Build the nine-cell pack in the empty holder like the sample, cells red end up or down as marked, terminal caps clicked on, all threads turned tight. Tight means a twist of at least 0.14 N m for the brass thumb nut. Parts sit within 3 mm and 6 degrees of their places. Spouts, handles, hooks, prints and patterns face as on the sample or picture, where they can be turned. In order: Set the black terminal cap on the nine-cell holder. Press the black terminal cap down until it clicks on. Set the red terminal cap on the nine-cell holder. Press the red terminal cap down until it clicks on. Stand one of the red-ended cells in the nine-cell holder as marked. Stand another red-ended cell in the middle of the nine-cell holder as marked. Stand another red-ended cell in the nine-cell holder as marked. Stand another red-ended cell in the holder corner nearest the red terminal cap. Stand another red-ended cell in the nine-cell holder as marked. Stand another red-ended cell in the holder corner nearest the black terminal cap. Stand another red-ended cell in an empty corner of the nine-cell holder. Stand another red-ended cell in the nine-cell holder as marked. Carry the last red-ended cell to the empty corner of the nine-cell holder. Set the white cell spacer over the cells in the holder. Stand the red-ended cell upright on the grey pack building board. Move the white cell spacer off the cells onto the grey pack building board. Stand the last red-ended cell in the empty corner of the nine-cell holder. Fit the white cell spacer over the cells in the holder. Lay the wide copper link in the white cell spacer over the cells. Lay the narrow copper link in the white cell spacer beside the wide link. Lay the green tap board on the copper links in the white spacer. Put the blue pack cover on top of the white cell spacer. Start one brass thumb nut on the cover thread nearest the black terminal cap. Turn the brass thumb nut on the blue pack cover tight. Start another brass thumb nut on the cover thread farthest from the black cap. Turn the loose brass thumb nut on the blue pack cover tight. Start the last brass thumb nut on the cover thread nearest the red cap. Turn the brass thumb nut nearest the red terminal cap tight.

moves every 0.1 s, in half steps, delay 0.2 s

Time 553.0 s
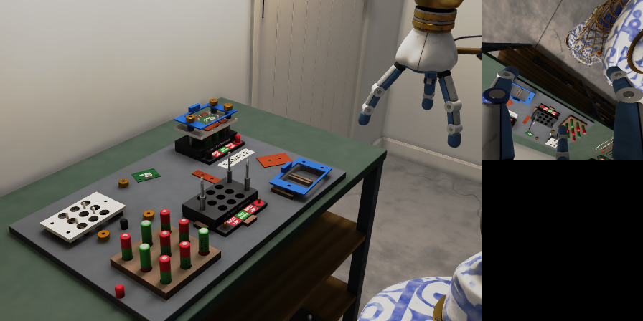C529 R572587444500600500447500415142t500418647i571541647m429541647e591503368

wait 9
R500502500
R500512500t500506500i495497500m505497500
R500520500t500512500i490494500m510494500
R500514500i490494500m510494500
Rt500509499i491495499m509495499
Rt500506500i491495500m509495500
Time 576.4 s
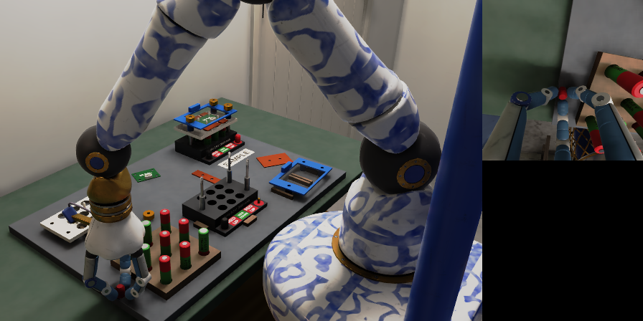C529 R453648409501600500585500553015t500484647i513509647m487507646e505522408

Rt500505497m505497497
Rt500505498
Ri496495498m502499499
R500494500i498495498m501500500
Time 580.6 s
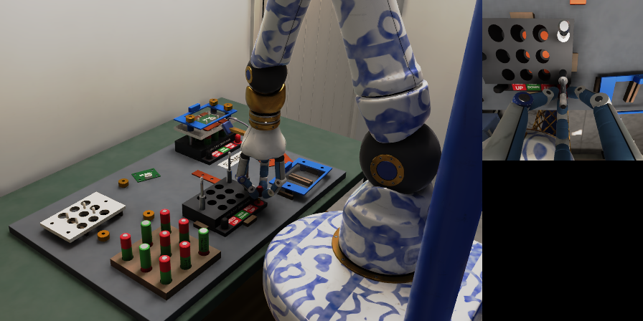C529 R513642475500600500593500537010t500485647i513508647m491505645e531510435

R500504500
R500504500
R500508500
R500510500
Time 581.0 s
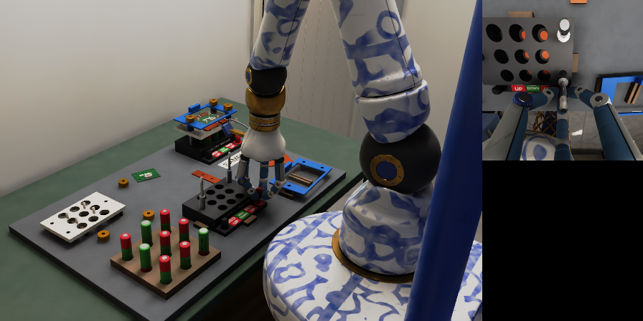C529 R512643475500600500593500537010t500485647i513508647m491505645e531511436

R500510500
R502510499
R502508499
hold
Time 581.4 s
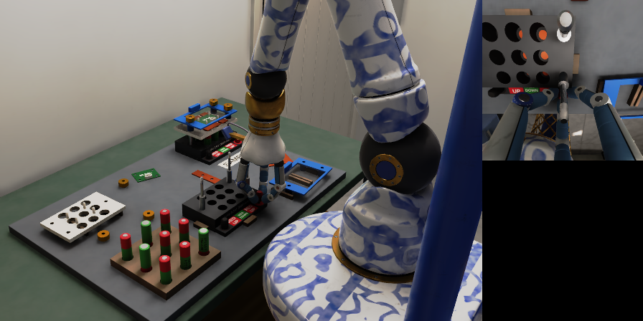C529 R513645475500600500593500537010t500485647i513508647m491505645e529512437

hold
hold
Rt500502499i498497498
Rt500501500i500499500
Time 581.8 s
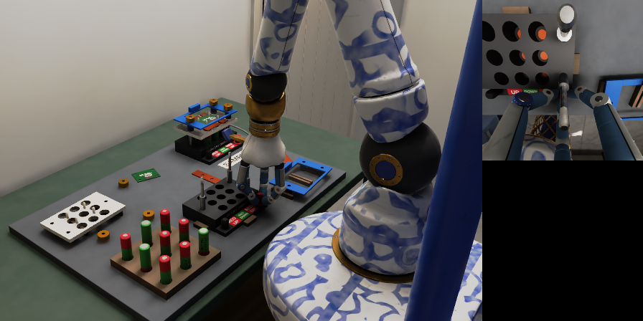C529 R513646475500600500593500537010t500485647i513508647m491505645e529512438

Rt500499500i501500500m499501500
Rt500498500i501501500m498501500
Rt500498500i502501500m497502500
Rt500497500i503501500
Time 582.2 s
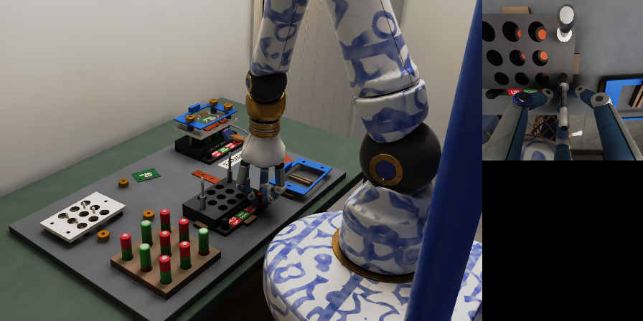C529 R513646475500600500593500537013t500484647i514508648m491505644e529512438

Rt500494500i505503500m494504501
Rt500495500m494504502
Rt500496500i502501500m494503502
Rt500497500i501500499m496502501
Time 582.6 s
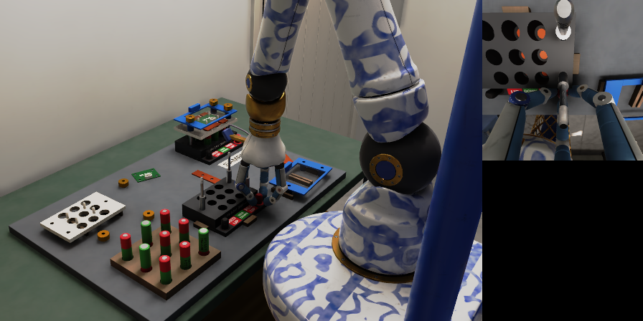C529 R513645475500600500593500537020t500480647i517510647m487508645e529512438

R498498501t500497500
R500496500
R500490500
R500482500
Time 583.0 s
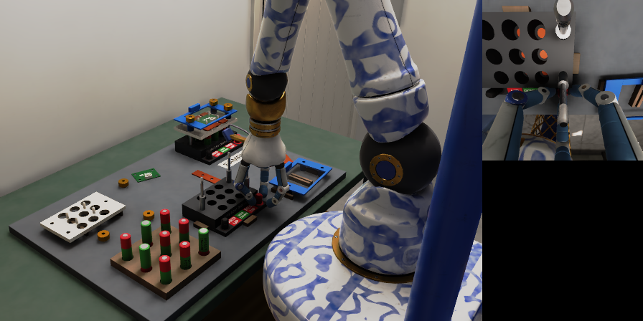C529 R513645475500600500593500537026t500478646i518511646m482510646e529512437

R498478501
R495480503t500502500
R493484507
R493490504
